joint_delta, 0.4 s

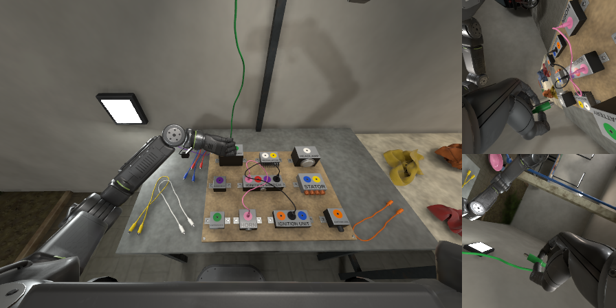R joints 122 44 -81 97 139 -43 -94, 486 -16 619, 75 57 -34, -59 80 4, 0, tips 15 31 90, 16 49 91, 5 37 53, -9 36 47, -18 35 43. L joints 38 31 -41 101 98 -56 -120, 516 -4 203, 63 -64 -45, 70 71 -4, 8, tips 15 -25 90, 15 -54 92, 5 -37 62, -8 -34 56, -18 -33 50. Torso joints 819. Base. Head 0 50. Camera 131 0 620, 64 0 -77, 0 -100 0

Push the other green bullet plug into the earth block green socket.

Rt502514493i503487492m500500500r500499501l500500500 L504494498495496501500501t500499500i499500499m500500500r500500500l500500500 E499500
